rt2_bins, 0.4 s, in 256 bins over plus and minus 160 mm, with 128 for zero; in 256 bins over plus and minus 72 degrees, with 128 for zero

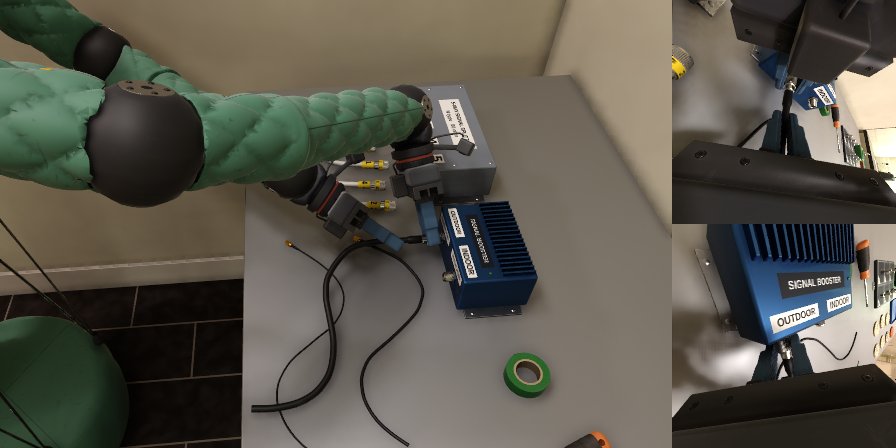R 974 -277 895, 8 -65 -75, -10 -76 65, 19. L 912 -271 891, 73 -52 -45, -11 -73 67, 9. Camera 673 -859 1637, 15 65 -75, 97 -23 0

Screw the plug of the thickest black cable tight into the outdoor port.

0 127 128 128 208 118 124 234 129 128 128 128 128 128 239
